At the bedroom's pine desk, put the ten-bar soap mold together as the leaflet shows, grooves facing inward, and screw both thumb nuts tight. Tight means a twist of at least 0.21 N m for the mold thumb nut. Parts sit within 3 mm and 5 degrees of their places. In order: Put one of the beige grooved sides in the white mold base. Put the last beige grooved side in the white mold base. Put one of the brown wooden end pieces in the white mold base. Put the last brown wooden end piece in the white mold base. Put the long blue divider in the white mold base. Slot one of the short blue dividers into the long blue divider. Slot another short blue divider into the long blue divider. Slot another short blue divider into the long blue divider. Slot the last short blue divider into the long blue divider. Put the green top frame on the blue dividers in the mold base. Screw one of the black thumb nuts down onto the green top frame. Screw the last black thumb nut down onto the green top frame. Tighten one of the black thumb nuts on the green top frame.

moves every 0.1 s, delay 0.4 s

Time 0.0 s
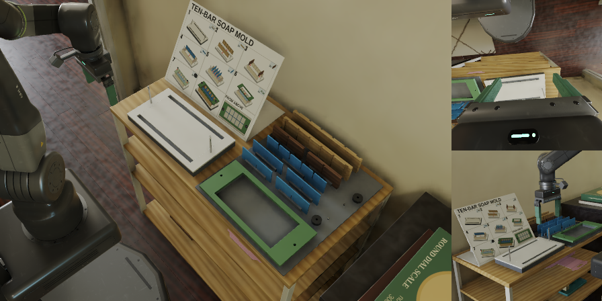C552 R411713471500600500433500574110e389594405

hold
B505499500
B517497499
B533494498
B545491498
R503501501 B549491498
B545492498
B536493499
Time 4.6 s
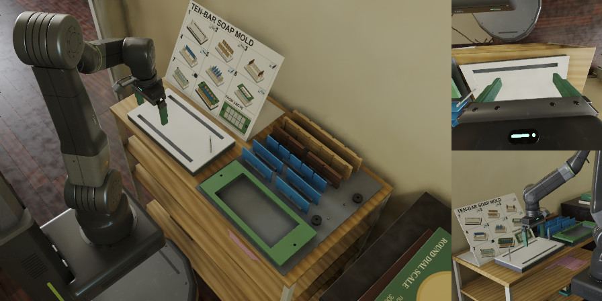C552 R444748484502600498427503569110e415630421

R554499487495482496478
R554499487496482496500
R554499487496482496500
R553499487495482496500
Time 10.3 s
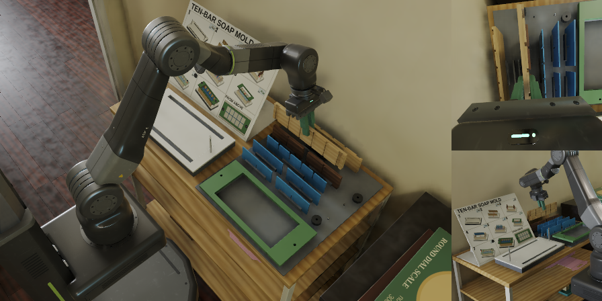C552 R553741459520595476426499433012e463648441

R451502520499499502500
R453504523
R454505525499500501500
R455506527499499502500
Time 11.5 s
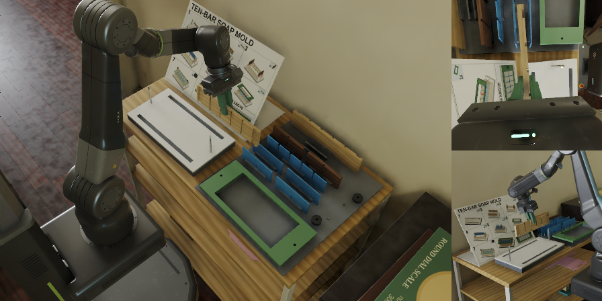C552 R493745485516595472428492431012e433638444

R472513519
R482514512500500501500
R491513506
R497508502
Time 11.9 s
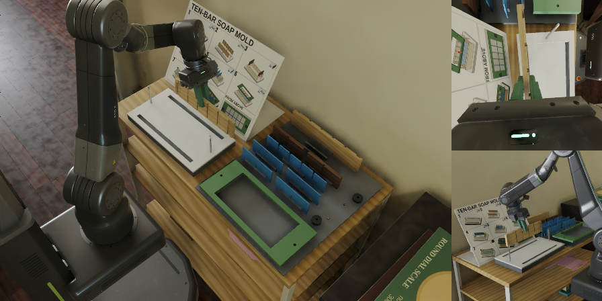C552 R476750497514595472429490431012e428639451

hold
hold
hold
hold
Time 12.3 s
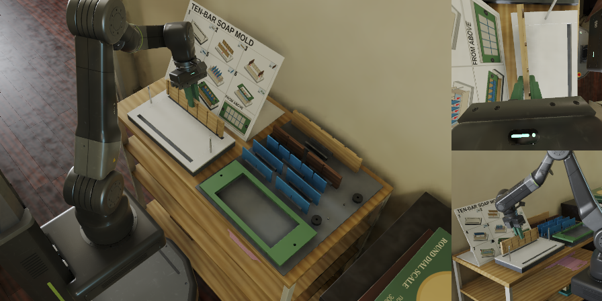C552 R471755501514595472429489431012e427641455

hold
R501499498
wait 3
R499501499
R500504500499499500500
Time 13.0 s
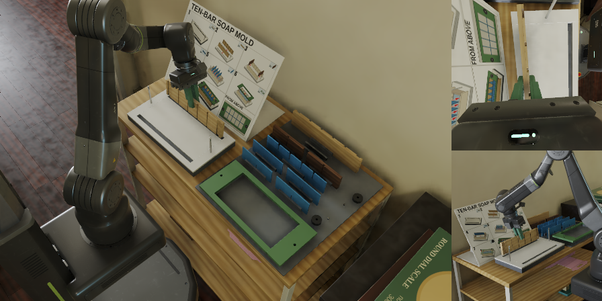C552 R471755500514595472429490431012e427641455

R500504500
R500503499
R500501498
R501500498
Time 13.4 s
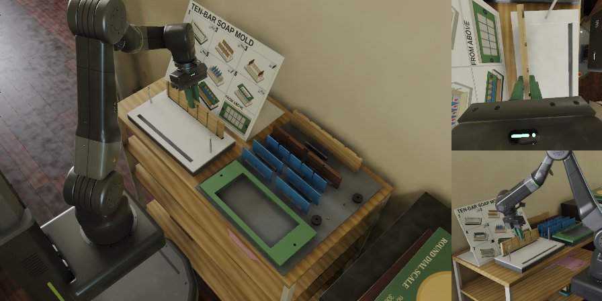C552 R471756500514595471429489430012e427642456

R501500498
R501500498
R501500499500500499500
R502501500
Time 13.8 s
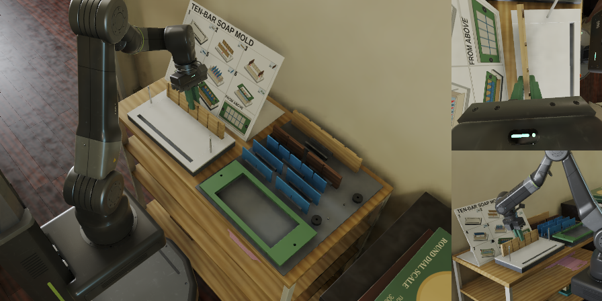C552 R472757500514595471429489430012e428642457

R502501500500500499500
R501500500501500498500
R500501498503499496500
R499502497505499496500
R499503497505500496500
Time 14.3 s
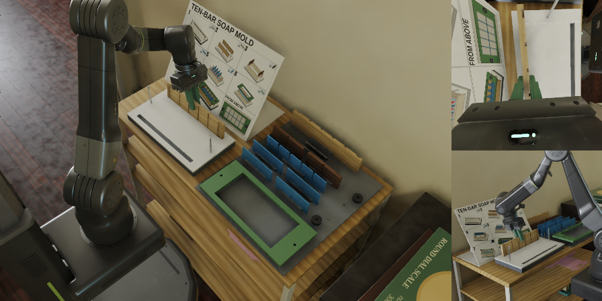C552 R472758500514594470429489431012e428643457

R499502498503500496500
R499501498
R499500499501500500500
hold
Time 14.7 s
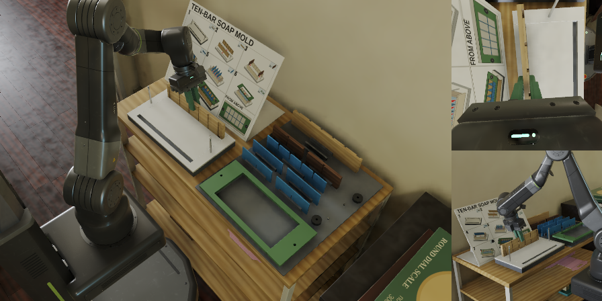C552 R472759500519595475429496430012e426641455

hold
R500501499500500500515
hold
hold
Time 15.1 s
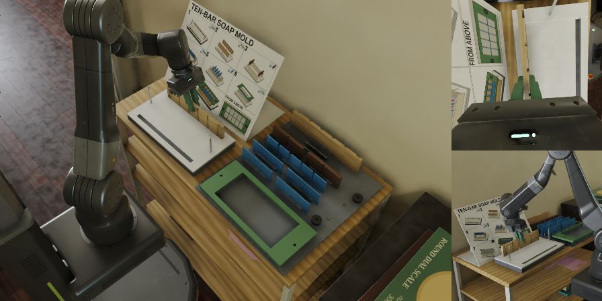C552 R471759500522595477429500430012e426641454

hold
hold
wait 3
R500489498
R502479496
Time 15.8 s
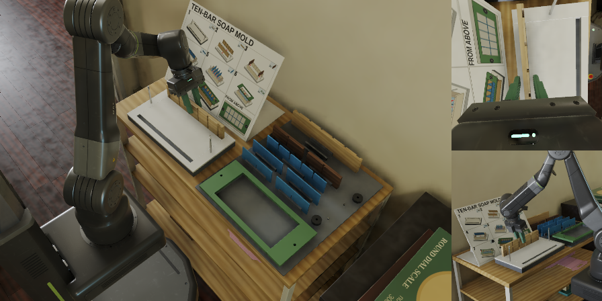C552 R471759500522595477429499430027e426641455

R509475488
R516476479
R523478469
R529481464500501499503
R537485465
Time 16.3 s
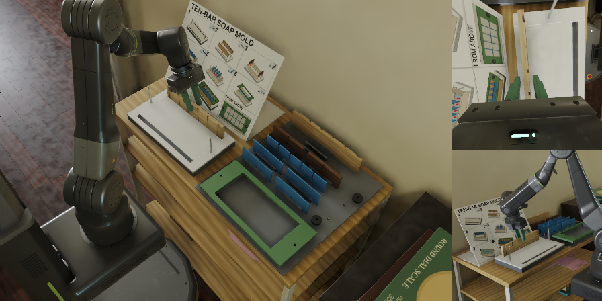C552 R472754499522595477429500430027e425638449

R543489470
R549493477500501499500
R552497482
R554500487
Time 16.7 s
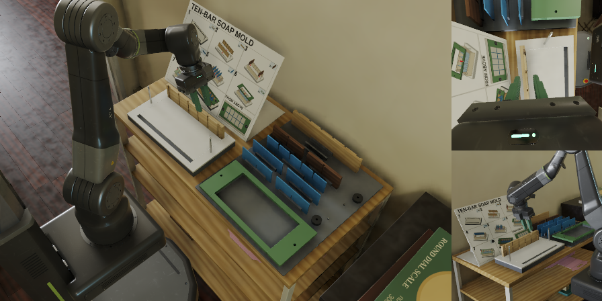C552 R482745487522595477428500430027e426635440

R554502490
R554503492500501499500
R555504494
R555505496
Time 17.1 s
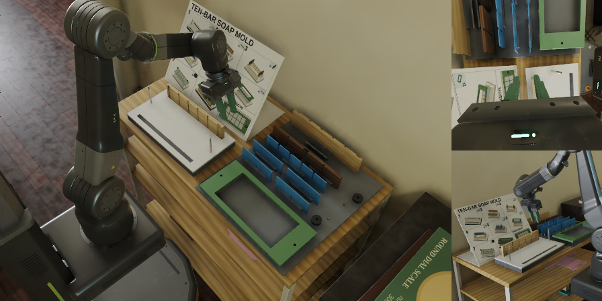C552 R505742476522595477427500431030e437637439

R555505497500500498500
R555505497500501498500
R555505497
R554507498
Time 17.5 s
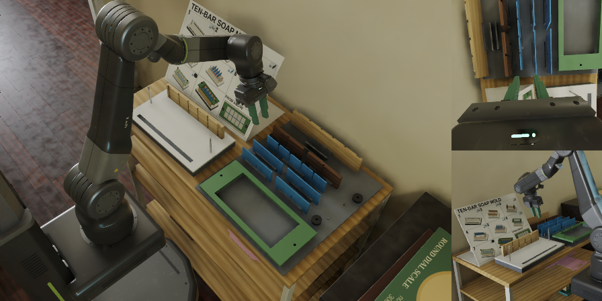C552 R529744473522595477427500432030e451643444

R553508498
R547510497500501499500
R539512498
R527513499
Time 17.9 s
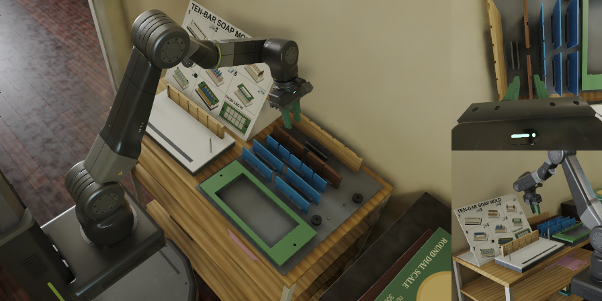C552 R554746471522595477426501433030e468654448

R514514499
R505509500
hold
R499499500
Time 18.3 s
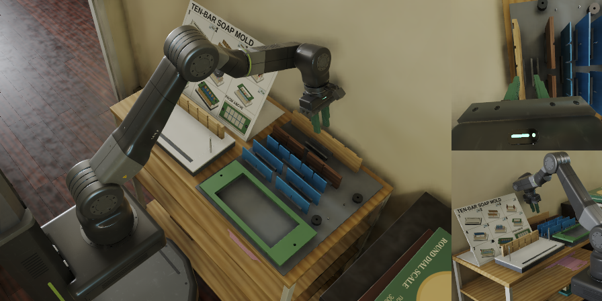C552 R573751471522595477425501434030e481666451

hold
hold
hold
hold
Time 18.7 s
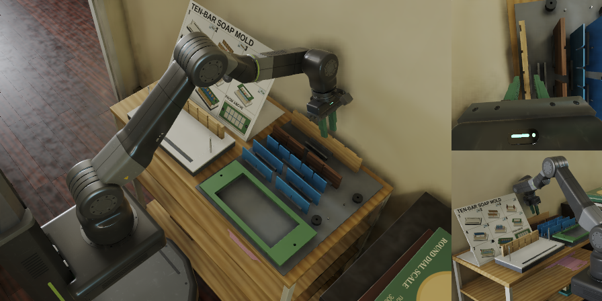C552 R576754470523595477425502434030e482667452

R498499501
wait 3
R499509500
R499518500501500499500
R500520500
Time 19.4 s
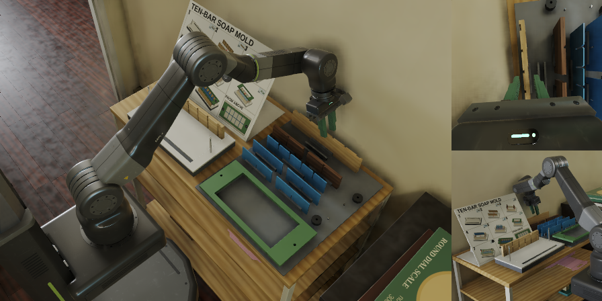C552 R575755471523595477425502434030e482667452

R500514500
R499507500
hold
R499499500
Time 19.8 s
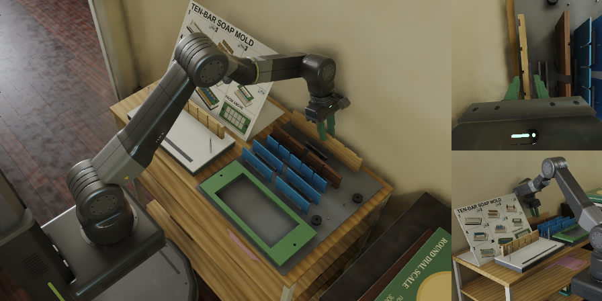C552 R575760471523595477425503434030e483668452

R499499500500500500470
hold
hold
hold
